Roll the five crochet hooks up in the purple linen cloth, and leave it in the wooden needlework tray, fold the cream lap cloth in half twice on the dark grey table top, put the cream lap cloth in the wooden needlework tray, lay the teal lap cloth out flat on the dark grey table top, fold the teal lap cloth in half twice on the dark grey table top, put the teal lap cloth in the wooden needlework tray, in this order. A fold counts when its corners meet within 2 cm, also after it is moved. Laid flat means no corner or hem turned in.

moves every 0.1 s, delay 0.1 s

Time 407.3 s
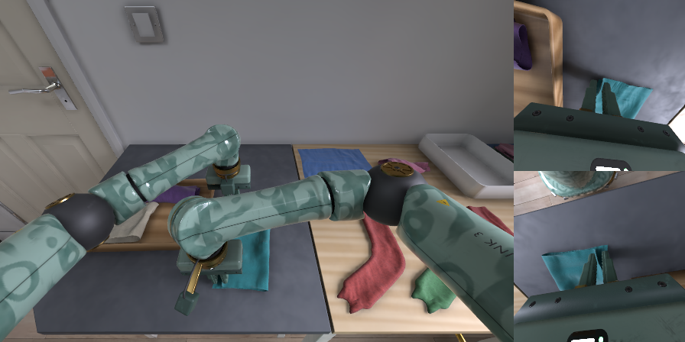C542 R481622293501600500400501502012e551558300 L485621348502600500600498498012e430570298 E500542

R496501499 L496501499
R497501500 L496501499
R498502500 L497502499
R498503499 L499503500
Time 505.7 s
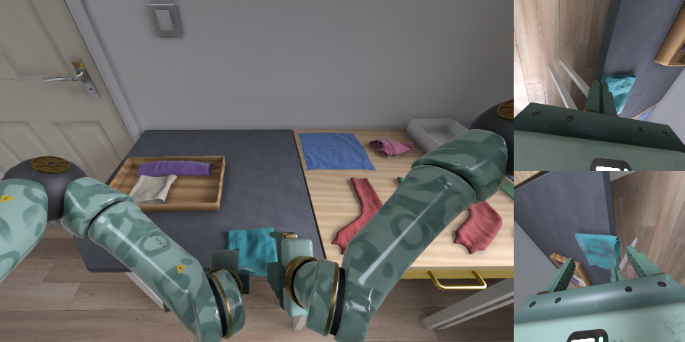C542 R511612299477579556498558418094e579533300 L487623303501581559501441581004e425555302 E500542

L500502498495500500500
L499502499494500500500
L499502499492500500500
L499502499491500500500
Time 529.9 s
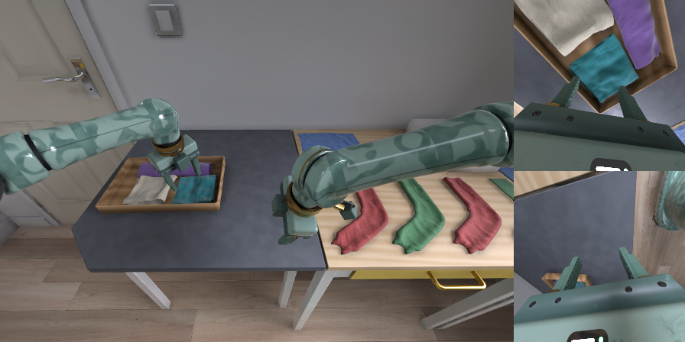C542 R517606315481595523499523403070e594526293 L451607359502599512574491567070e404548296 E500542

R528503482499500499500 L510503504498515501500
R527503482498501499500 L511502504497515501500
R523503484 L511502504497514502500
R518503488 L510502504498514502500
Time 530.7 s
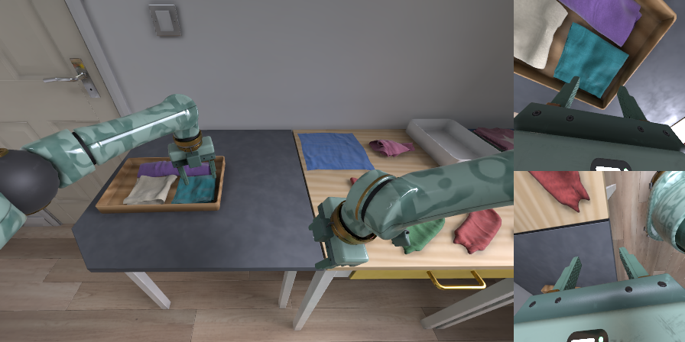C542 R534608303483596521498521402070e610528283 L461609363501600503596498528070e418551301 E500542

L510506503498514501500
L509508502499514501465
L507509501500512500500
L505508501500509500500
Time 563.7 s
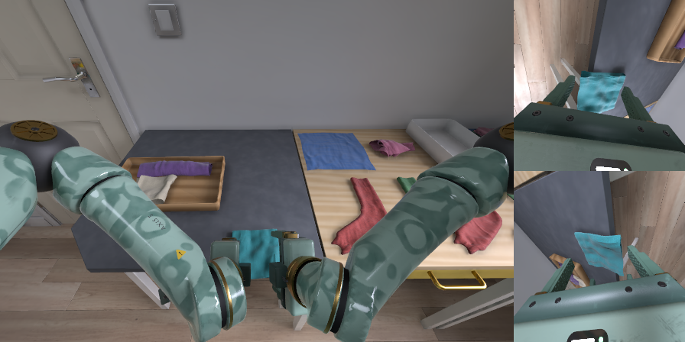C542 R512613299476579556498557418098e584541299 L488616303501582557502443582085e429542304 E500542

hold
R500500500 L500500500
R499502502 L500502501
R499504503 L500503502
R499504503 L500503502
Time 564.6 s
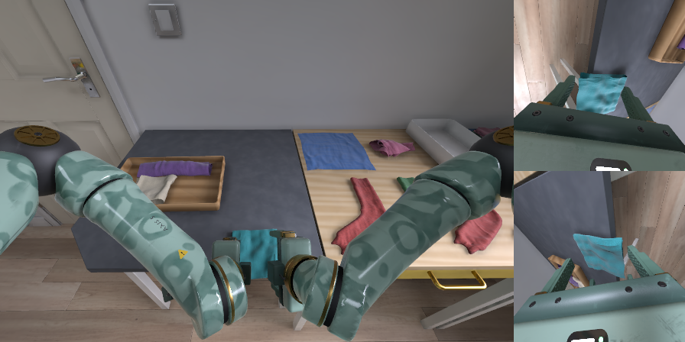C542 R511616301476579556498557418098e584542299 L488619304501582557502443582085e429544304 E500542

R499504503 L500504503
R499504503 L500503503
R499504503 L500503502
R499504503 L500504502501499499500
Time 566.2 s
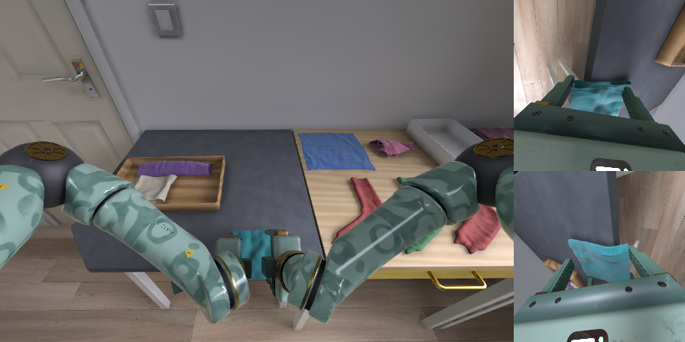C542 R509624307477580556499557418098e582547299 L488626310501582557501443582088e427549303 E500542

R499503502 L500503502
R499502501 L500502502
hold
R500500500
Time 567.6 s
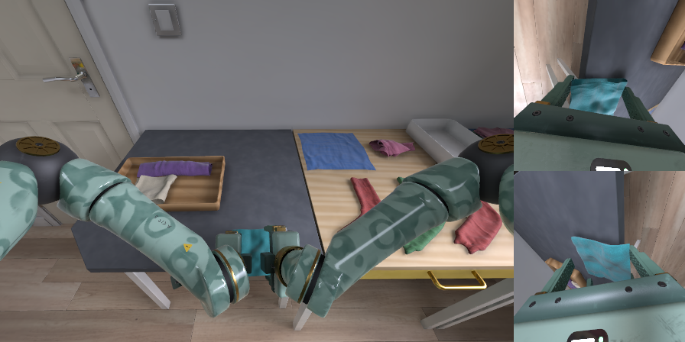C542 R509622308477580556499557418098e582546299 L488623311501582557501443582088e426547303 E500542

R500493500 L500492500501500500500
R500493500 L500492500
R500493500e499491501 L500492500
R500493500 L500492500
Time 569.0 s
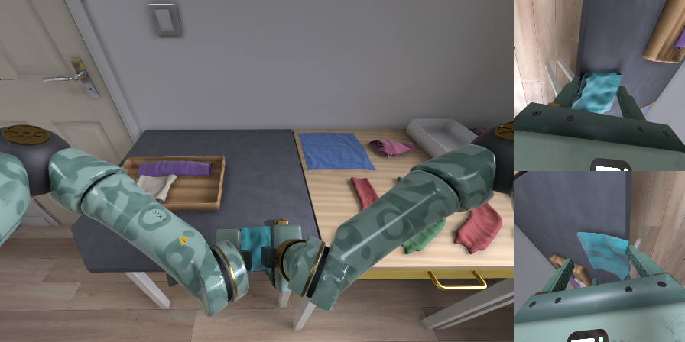C542 R509616309476579556499557418098e583541299 L488618310501582558501442582067e426543304 E500542

L500503494
L500503494500500500490
L500503495
L500503495500500500489
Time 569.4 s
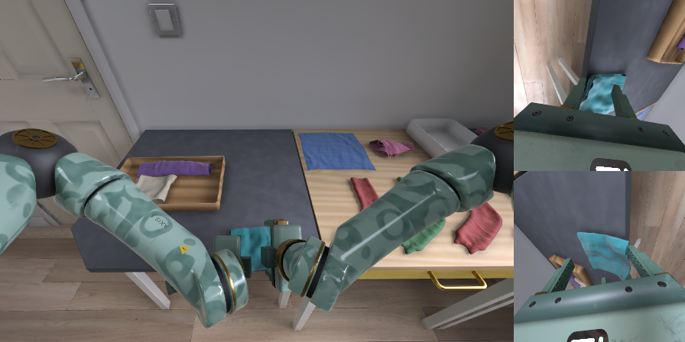C542 R509616309476579556499557418098e583541299 L488620307501582558501442582047e427545304 E500542

L500503495
L500503495500500500490
L500503494
L500502494500500500490
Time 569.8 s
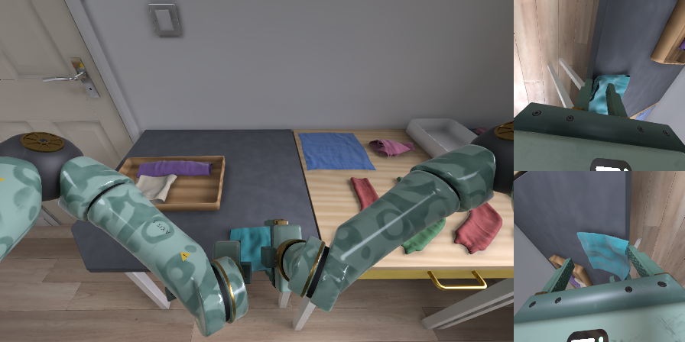C542 R509616309476579556499557418098e583541299 L488621305501582558501442582026e428546304 E500542

L500502495
L500502496500500500484
L500502496
L500502496
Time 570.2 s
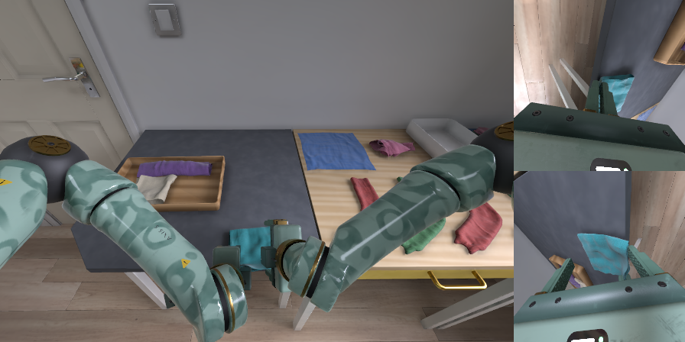C542 R509616309476579556499557418098e583541299 L488622303501582558501442582003e429547304 E500542

L500502497
hold
hold
hold
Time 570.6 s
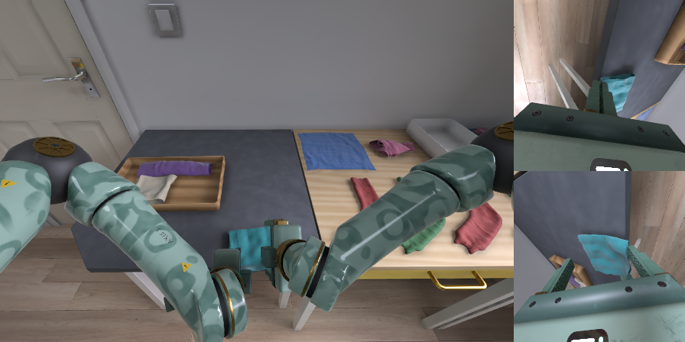C542 R509616309476579556499557418098e583541299 L488623303501581558501442581003e430548304 E500542

hold
R500499501
R500499501500500500488
R500501499
R500503496500500500487
R500504494
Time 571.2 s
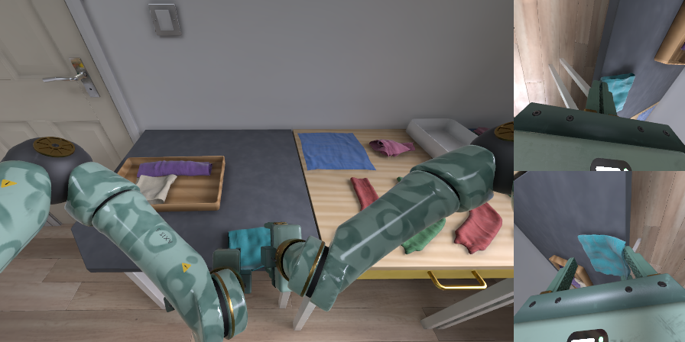C542 R509617308476579556498557418075e583541299 L488623303501581558501442581003e430548304 E500542

R500503494500500500488
R500503494
R500503494500500500489
R500504494
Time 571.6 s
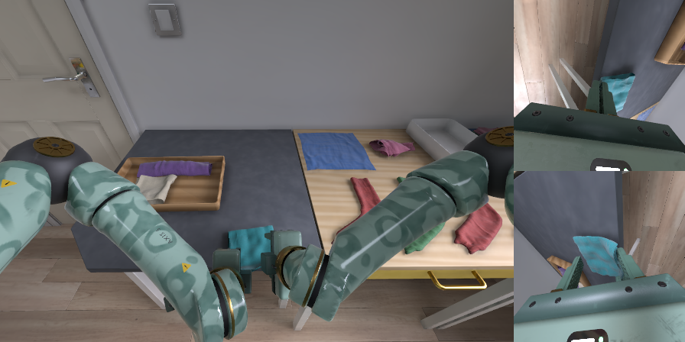C542 R509618306476579556498557418052e582543299 L488623303501581558501442581003e430548304 E500542

R500504494500500500488
R500504494
R500504494500500500488
R500503494
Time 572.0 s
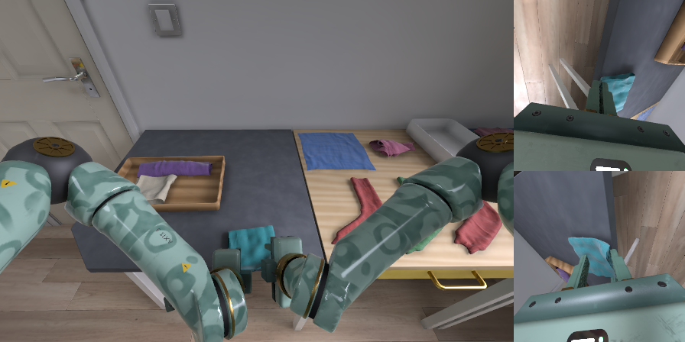C542 R509620304476579556498557418028e581545299 L488623303501581558501442581003e430548304 E500542

R500503494500500500488
R500503495
R500503495500500500484
R500503495
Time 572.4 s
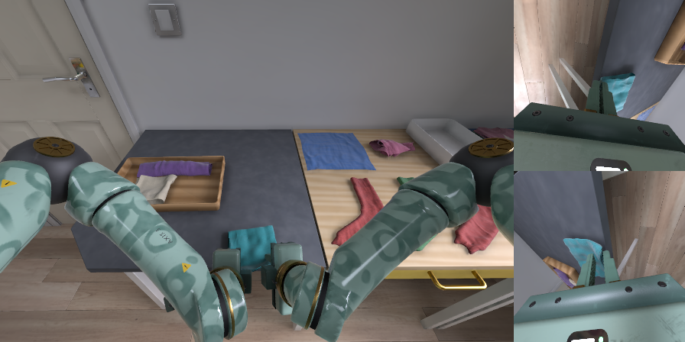C542 R509622301476580556498557418004e581547299 L488623303501581558501442581003e430548304 E500542

R500503496
R500502497
hold
hold
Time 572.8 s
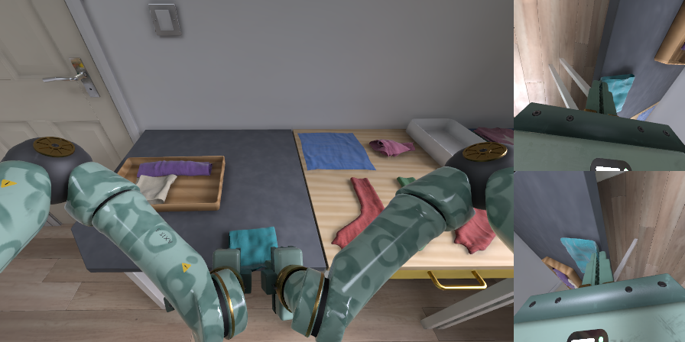C542 R509623300476579556498557418003e580549299 L488623303501581558501442581003e430548304 E500542

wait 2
R499496500 L499498499
R499491500 L499493500
R498487501 L500488502499500500500
R498484502e498484501 L500484502
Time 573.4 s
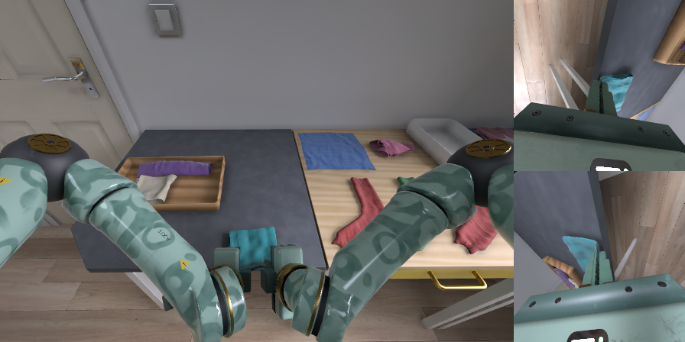C542 R508620300476580556499557418003e580548299 L488621302501582558501442582003e430547304 E500542

R499482503 L500482503499500501500
R498480504 L500481504
R498479505 L500480505
R499479506 L499480506
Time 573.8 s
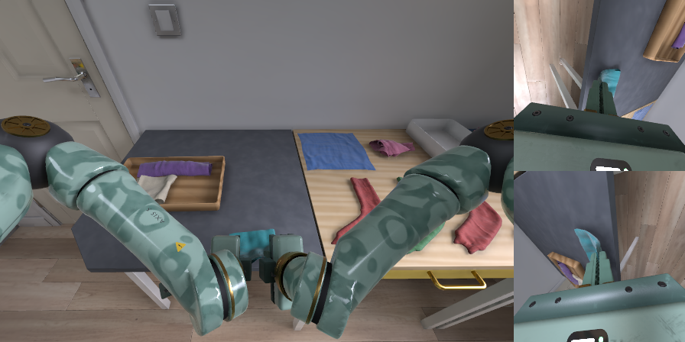C542 R508612302476580556499557418003e580539300 L488612304500583557502443582003e428539304 E500542

R499479507 L498479508
R498479508 L498479508
R497479509 L497479509
R495478511499500500500 L497479511499500500500
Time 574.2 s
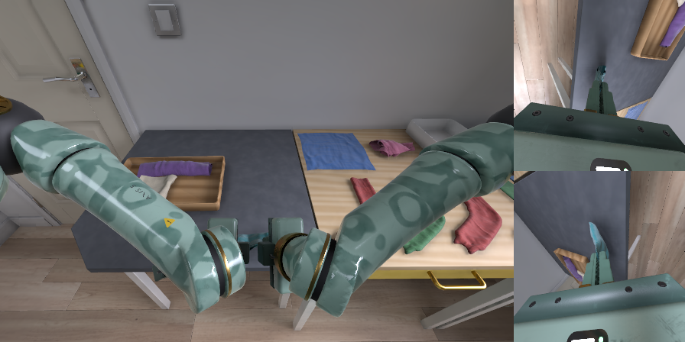C542 R507604305476580556499557418003e582533299 L487604308500582557502443582003e425533303 E500542

R494479512 L495480512
R494480513499500500500 L494480513499500500500
R493481513498500500500 L493481513499500499500
R492482513 L493483513499500500500
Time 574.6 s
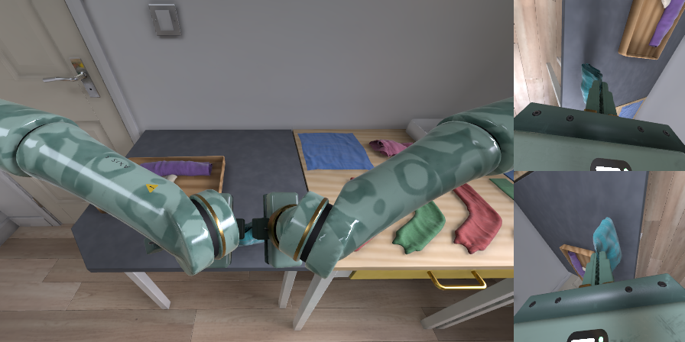C542 R505595311476581554499556417003e583526297 L485595313500584555502445584003e419527301 E500542

R490485515499500500500 L491485514499500500500
R488489516499500500500 L488488516499500500500
R486492517499500500500 L486491517499500500500
R485493518499500500500 L484494518499500500500
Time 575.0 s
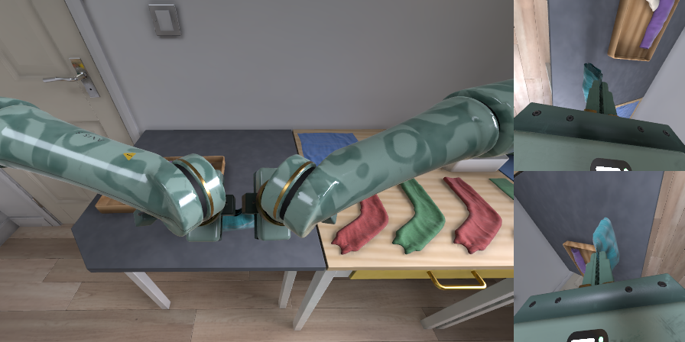C542 R500590318477582552499554416003e581522297 L480590320500585553502447585003e411525298 E500542

R485494518 L484495518
R485495518499500500500 L484495517499500500500
R484496518 L484495517
R484496518 L485496517499500500500
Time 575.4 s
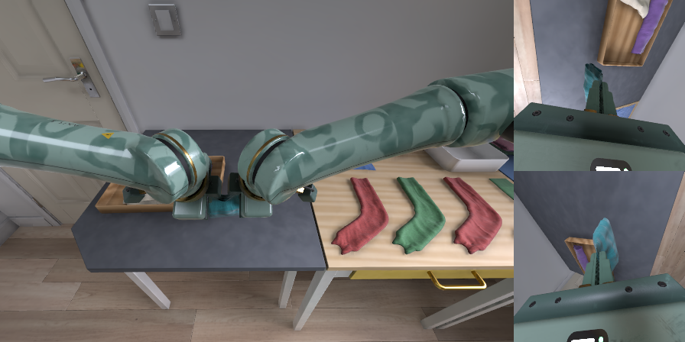C542 R494587326477583551499552415003e576522298 L474588328500586552502448586003e403526294 E500542

R485497518500500500500 L484497518
R485498518 L484499519
R484499518 L484500519
R484500518 L484500518
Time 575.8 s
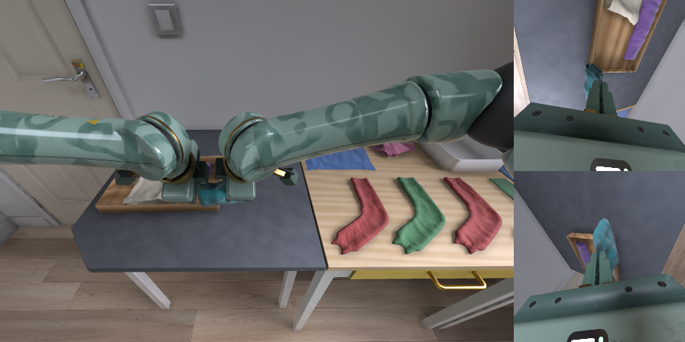C542 R487587334477583550499552414003e570523300 L467587336500586551502449586003e397529291 E500542

R484500518 L484500518
R484500518500500500500 L484500518
R484500518 L484500518
R484501518 L484501518
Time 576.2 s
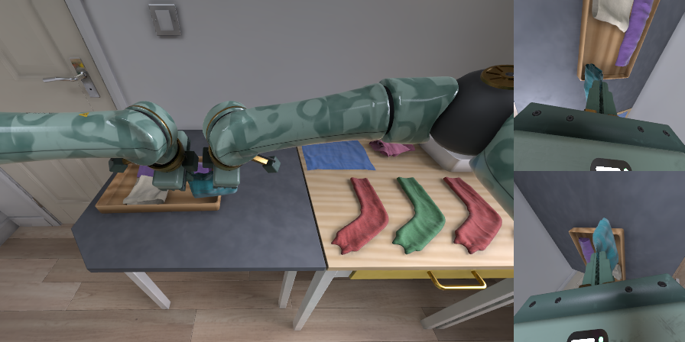C542 R480587343477583550499551414003e563526301 L460587344500586551502449586003e393531289 E500542

R484501518 L484501519
R484500518 L484500518
R484500518 L484500518
R485500518 L484500518501500499500
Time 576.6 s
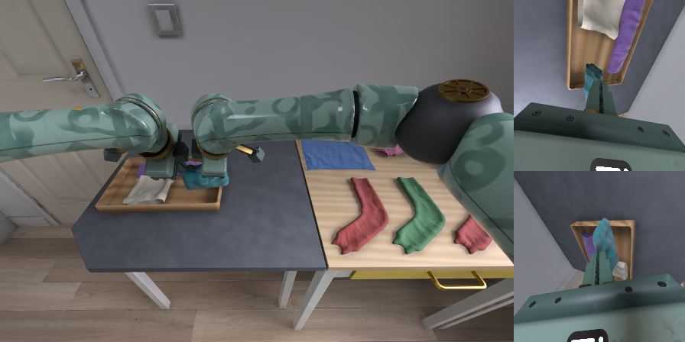C542 R473588351477583550499551414003e554530301 L453588353500586551502449586003e391533288 E500542

R485500518 L485500518
R485500517 L485501518
R487501515 L487502515
R490503513 L490502513
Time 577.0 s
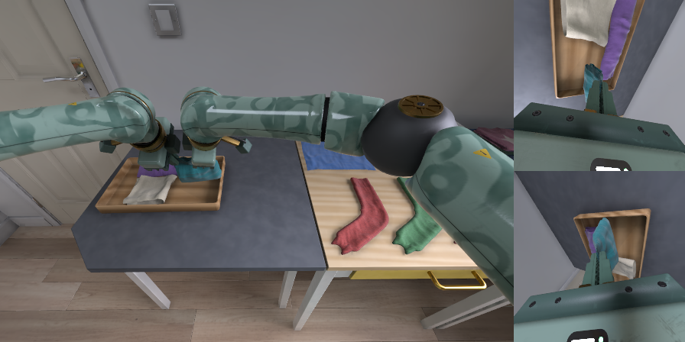C542 R466588359477583550499551414003e545534301 L446589361501586551501449586003e389536287 E500542

R492503511 L492503511
R493503510 L494504510501500500500
R494504509501500500500 L494504509
R495504509 L495504509501500500500
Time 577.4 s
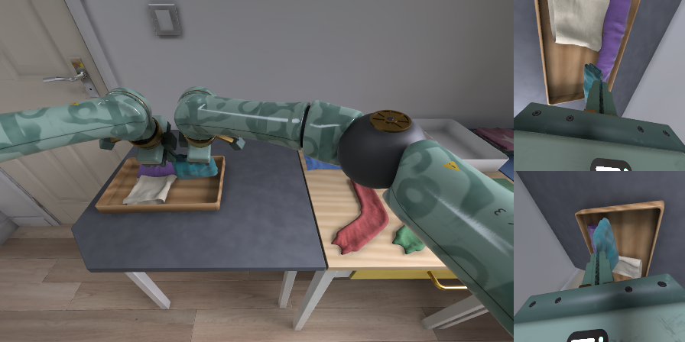C542 R463590365477583551499552415003e536538299 L443591366501586551501449586003e390538287 E500542

R496504507501500500500 L496503507
R497503505 L497502505501500500500
L498501502
hold
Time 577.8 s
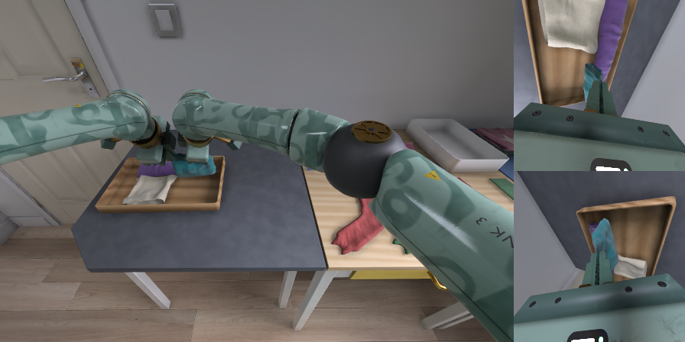C542 R461592367477583551499553415003e533540297 L441592369501585552502448585003e390539288 E500542

hold
R500499500
hold
hold
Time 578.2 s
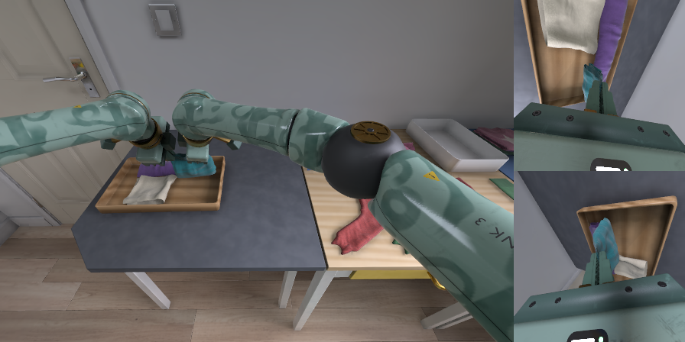C542 R461592368477582551499553415003e533540297 L441592369501585552501448585003e390539288 E500542

hold
hold
hold
hold
R500502500501500500500 L501501501
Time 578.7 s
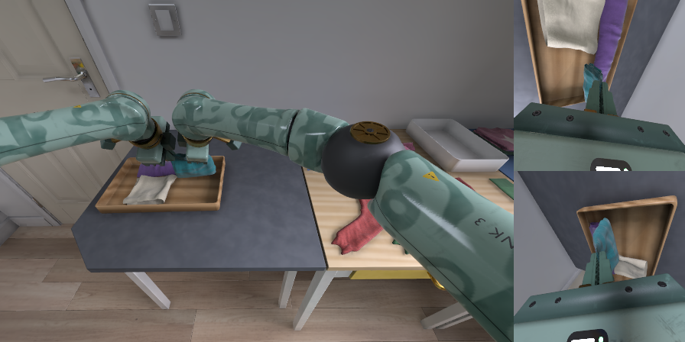C542 R461592368477582551499553415003e533540297 L441592369501585552501448585003e390539288 E500542

R501505502 L501504503501500500500
R501508503501500500500 L500507504502500500500
R500509503502500500500 L500509503502500500500
R500510501 L500510501502500500500
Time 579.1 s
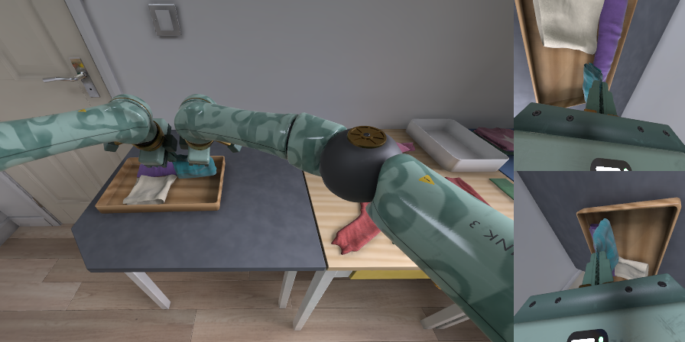C542 R461594369477582553499554416003e532541297 L441594370501584554501446584003e391540288 E500542

R501511500 L500511500502500500500
R501511499501500500500 L500511498
R500511497 L500511496
R500510495500500500500e502501501 L500510494499500500500
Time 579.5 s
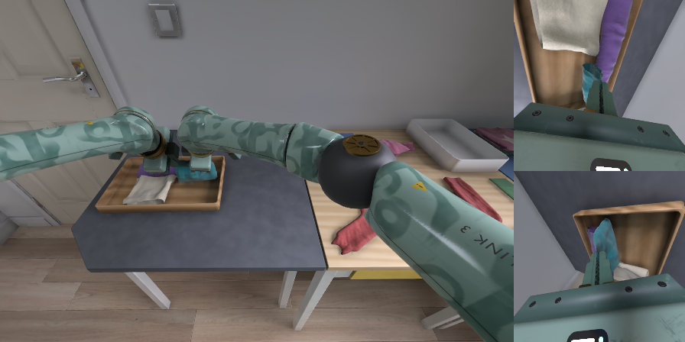C542 R461599369477581554499555417003e532544297 L441599370501583555501445583003e391543288 E500542

R500510493499500500500e502501501 L501510493
R500510493498500500500e502502500 L501510492498500500500
R500511492498500500500e502504500 L500510492
R500510491498500500500 L500510491498500500500
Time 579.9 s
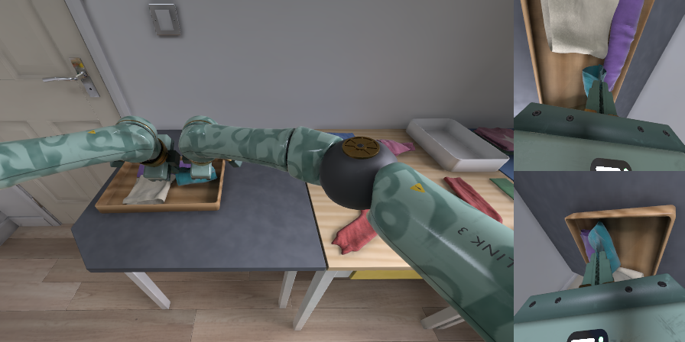C542 R461604366477582553499554416003e533545297 L441604367501584554501446584003e390545287 E500542

R501509491498500500500 L500510491
R501509492 L501509491498500500500
R500510492498500500500 L501509491
R500510491 L500509491498499500500
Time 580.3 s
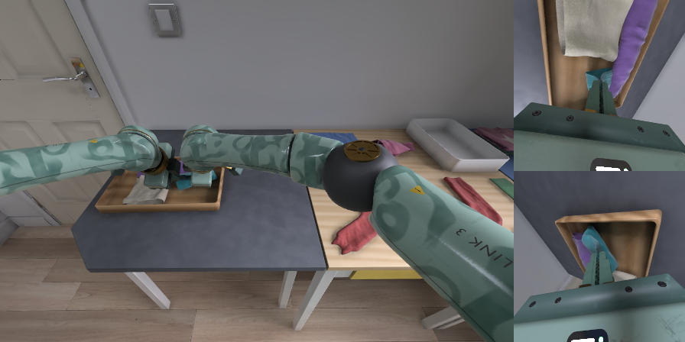C542 R461608363477583551499552415003e534547298 L442608364501586551501449586003e389546286 E500542

R500509491498500500500 L499509491498500500500
R500509491498500500500 L500510491498500500500e499500499
R500510491498500500500 L501510492498500500500
R500510491497500500500 L501509492497500500500
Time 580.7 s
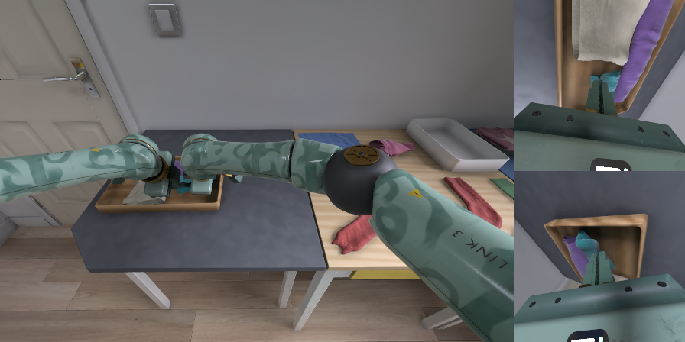C542 R461613359477584548499549413003e535549298 L441613360501587549501451587003e388547286 E500542

R500509492497500500500 L500509491497500500500
R500509492497500500500 L500509491497500500500
R500509492498500500500 L500508492
R500508493498500500500 L500508493498500500500
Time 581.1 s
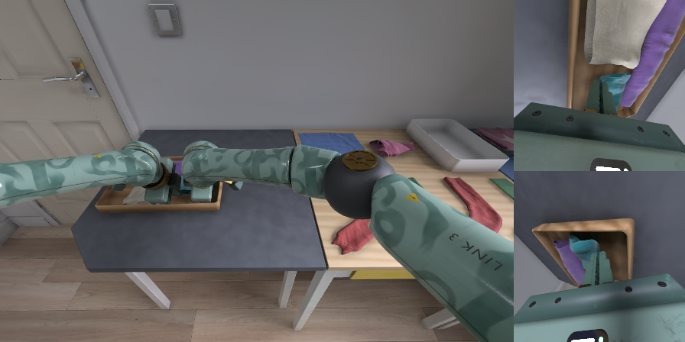C542 R461617355477586545499546411003e535551298 L441617357501589546501454589003e388548285 E500542

R500507494 L500507494
R500505496 L500505496499500500500
R501503497 L500503497
R501501498499500500500
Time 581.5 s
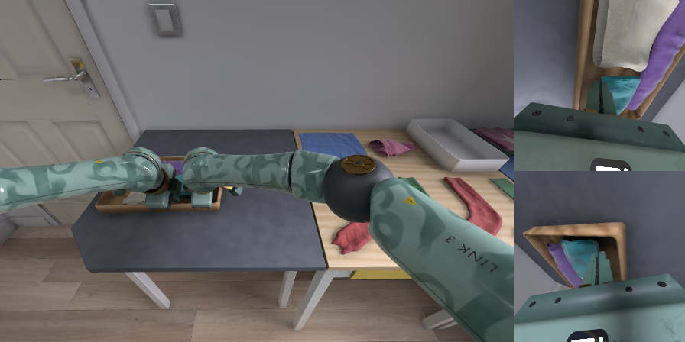C542 R461620353477587543499544410003e536552298 L441620355500590544501456590003e388550285 E500542

L501500499
hold
hold
R500497501501500500500 L500496501
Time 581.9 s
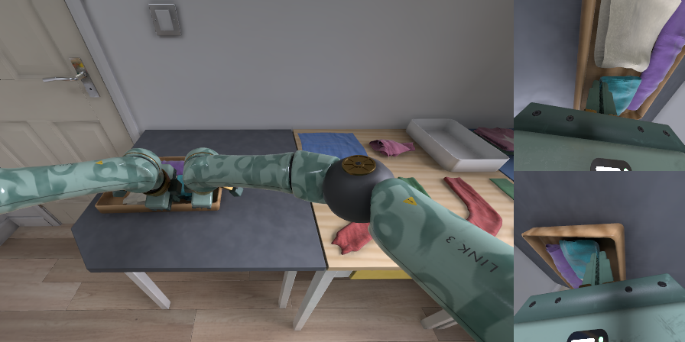C542 R461621353477587543499544410003e536553298 L441620355500590544501456590003e388550285 E500542

R500493503 L500493502501500500500
R500490504502500500500 L500490504
R500488505503500501500 L500488505502500500500
R500487506 L500487506502500500500
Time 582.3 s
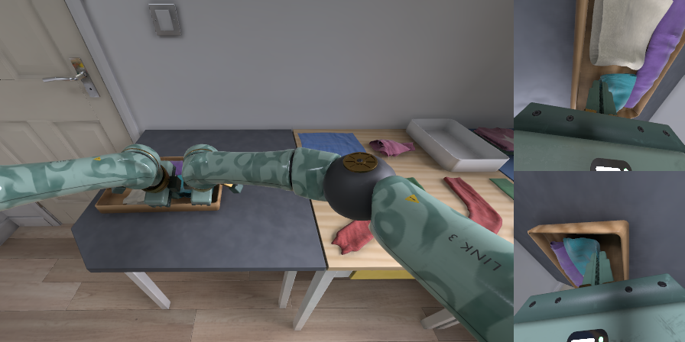C542 R461618355477586545499546411003e536551298 L441617356501589545501455589003e388549285 E500542

R500487507502500500500 L500487507503501500500
R500487507503500500500 L500488507
R500486507503500500500 L500487507503500500500
R501487507503500500500 L500487508
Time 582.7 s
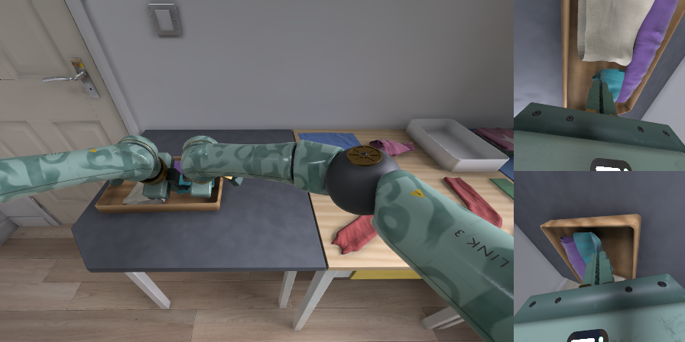C542 R461612358476585548499549413003e536549298 L441612359501588548502452588003e388547285 E500542

R501487507e498491500 L500487508503500500500
R500487508502500500500 L500488507503500500500
R499487507503500500500 L500487507503500500500
R500488507503500500500 L500488508502500500500
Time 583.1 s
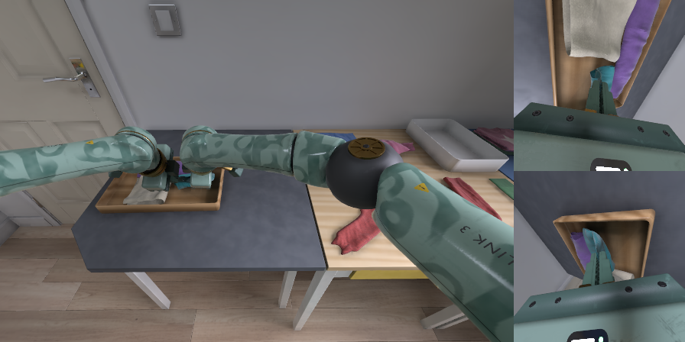C542 R461607362476583551499552415003e535546298 L441606363501585552501448585003e388545286 E500542

R500487507503500500500 L500487508502500501500
R500487507 L501487508503500501500
R500487507503500500500 L501488507503500500500
R500488508503500500500 L500488508503500500500
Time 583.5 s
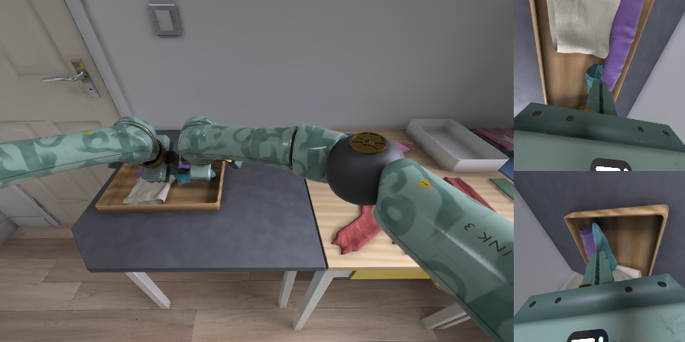C542 R461602365476581554499555416003e535544298 L441602366501584555502445584003e389544286 E500542

R500488508503500500500 L499487508503500500500
R500488507503500500500 L500488508503500500500
R501488507 L500489507503500500500
R501489507503500500500 L500490507503500500500
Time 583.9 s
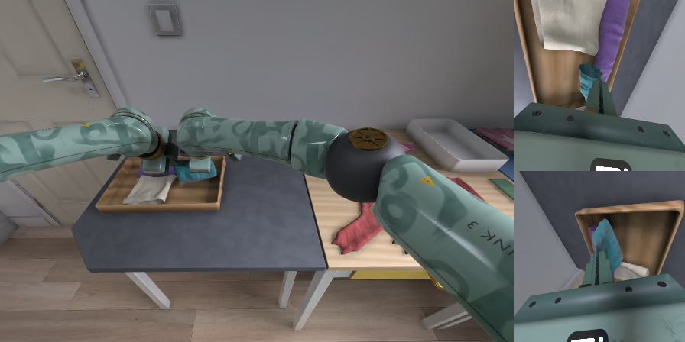C542 R461597368477579557499558419003e534542298 L441597370501581558502442581003e389543287 E500542

R500490507503500500500 L500491507503500500500
R500492506503500500500 L501492506503500500500
R500493505503500500500 L501492505
R500494504503500500500 L500494504502500500500
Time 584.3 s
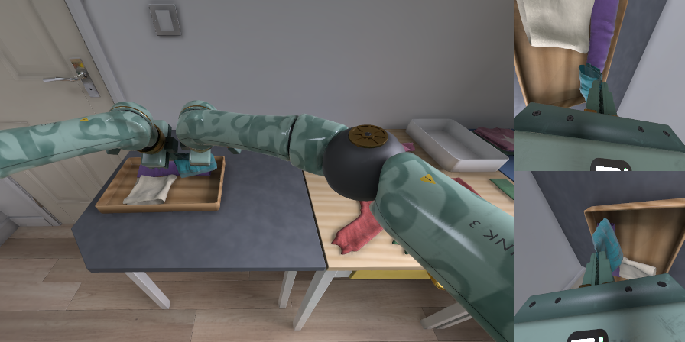C542 R461593371477576560499562421003e533541298 L442593373501579561502439579003e390542287 E500542

R500495503 L500496503502500500500
L500498501
hold
hold
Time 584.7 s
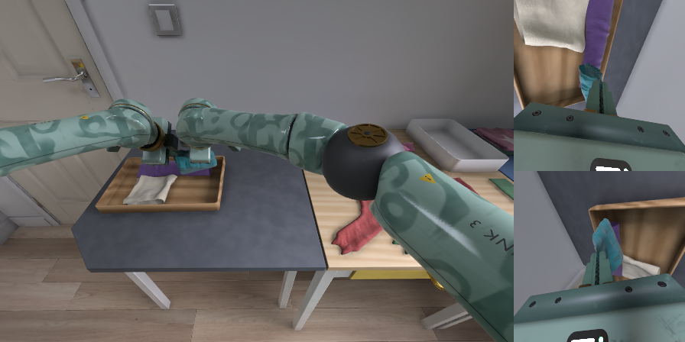C542 R461592373477575562499563422003e533541298 L441592374501578563502437578003e390542288 E500542

hold
hold
hold
hold
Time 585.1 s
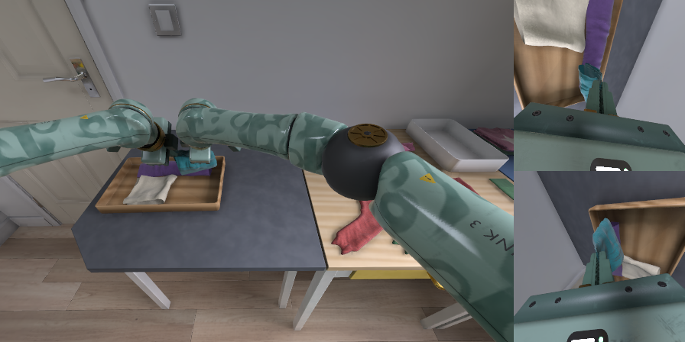C542 R461592373477575562499563422003e533541298 L441592374501578563502437578003e390542288 E500542

hold
hold
R500502500 L500501499
R500504500 L500504499
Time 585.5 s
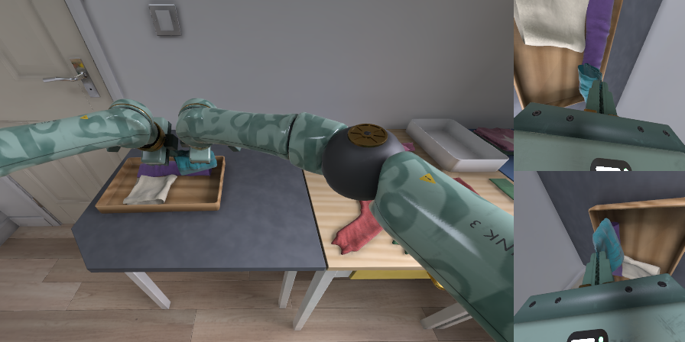C542 R461592373477575562499563422003e533541298 L441592374501578563502437578003e390542288 E500542

R500507499 L500507499
R500509498 L501509499
R500510498 L501510498e500501500
R501509497 L500509496
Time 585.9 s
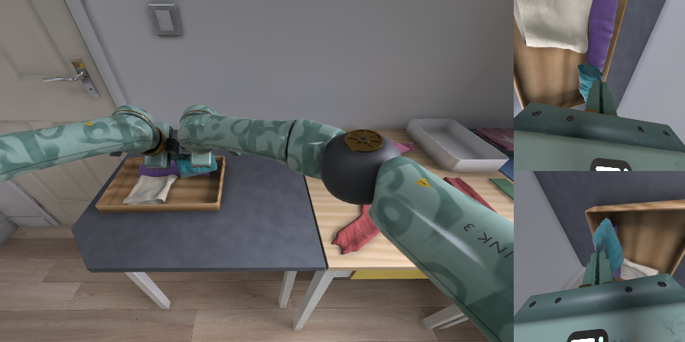C542 R461596372477575562499563422003e533543297 L442596374501578563502437578003e390543288 E500542

R501509495499500500500 L500508495500500499500
R500509494 L500509494499500499500
R500509494498500500500 L500509494498500500500
R500509494 L500509493
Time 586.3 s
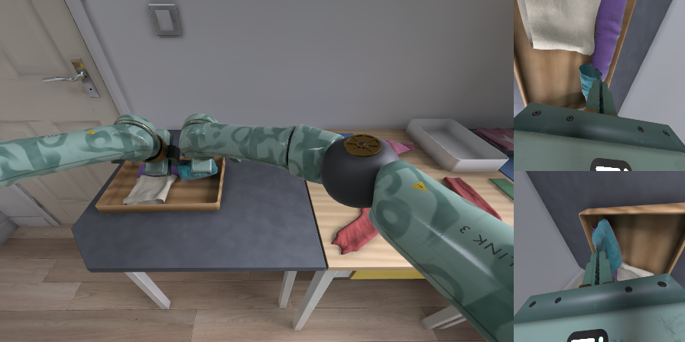C542 R461600370477576561499562422003e533544298 L441600372501579562501438579003e390544287 E500542

R501509493498500500500 L501508492498500500500
R501508492498500500500 L500508491498500500500
R500508492498500500500e502499500 L500508492498500500500
R500508492498500500500 L500508492498500500500
